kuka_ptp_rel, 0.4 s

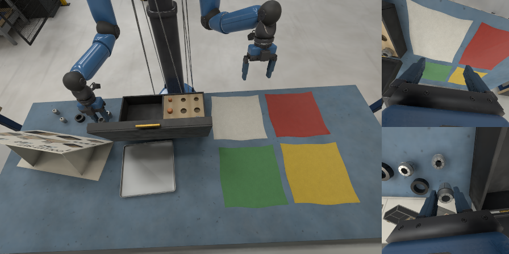R joints 15 7 90 3 -88 -15, 507 -318 79, 17 0 -98, 0 100 0, 40. L joints 33 3 120 11 -106 -28, 446 404 224, 34 0 -94, 0 100 0, 94. Torso joints 837. Base. Camera 958 106 788, -46 0 -89, 8 100 -4

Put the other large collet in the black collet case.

R: PTP_REL {A1 -5.92, A2 0.98, A3 10.56, A4 -0.84, A5 -9.71, A6 6.25}
R: GRIP(30.4)
L: PTP_REL {A1 -0.12, A2 0.09, A3 -0.14, A4 -0.07, A5 0.04, A6 0.08}
